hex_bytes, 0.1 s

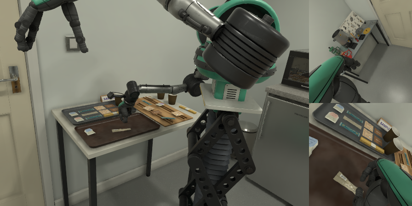R -126 524 1069, 4 99 -10, -41 10 91, 6, tips 18 32 106, 18 62 108, 6 44 74, -10 40 66, -22 39 60. L -211 76 511, -1 100 0, 99 1 15, 96, tips 15 12 123, 21 -106 124, 4 -106 125, -13 -107 122, -28 -104 102. Base. Camera 576, 2 35 93, 100 -7 0

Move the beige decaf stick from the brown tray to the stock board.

83482F892819809841EF1800800800800800800800800800800800800800800800800800800800800800000800800800800800800800800800800800800800800800800800800
